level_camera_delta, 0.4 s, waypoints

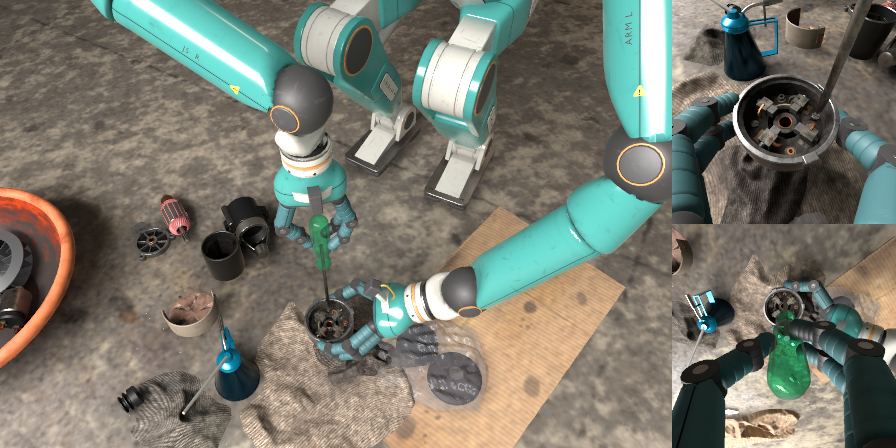R -47 571 437, 2 100 -2, 98 -2 20, 13, tips 0 -15 145, 12 12 145, -12 18 146. L -36 764 406, -87 50 6, 8 2 100, 72, tips 0 46 145, 12 -43 146, -12 -43 146. Camera 846, -3 78 63, 100 4 0

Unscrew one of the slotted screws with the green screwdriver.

R497500501503600497487t500527486i500480490m500472486 L502499501500488501485t500466492i500529495m500528495
